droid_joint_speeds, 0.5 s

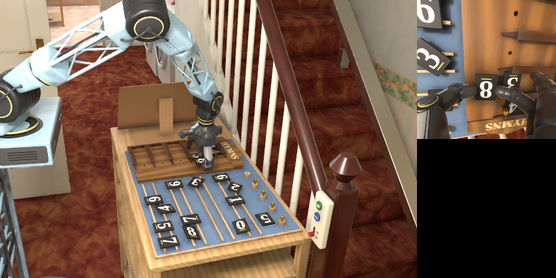R joints 21 54 38 108 -41 32 -56, 679 134 46, -2 17 -99, -11 98 17, 36, tips 0 -32 158, 30 99 174, 0 27 161, -30 99 174. Torso joints 638. Camera 387 -1372 936, 18 87 -46, 98 -19 3

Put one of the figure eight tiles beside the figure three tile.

[-0.03, 0.02, -0.03, -0.01, -0.02, -0.03, 0.02, 0.75, 0.000, -0.011, 0.004, 0.000, 0.000, -0.001, 0.000, 0.014, 0.004, 0.000, 0.000, 0.000, 0.000]
